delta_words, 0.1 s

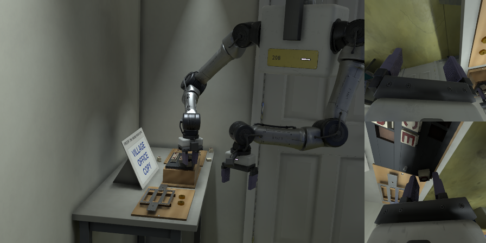R 50 508 1698, 0 100 0, 93 0 38, 33. L 212 474 1352, 0 100 0, -79 0 62, 94. Base. Camera 612, 1 19 98, 100 -3 0

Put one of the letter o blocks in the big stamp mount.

R down 3 L right 0 B500500500
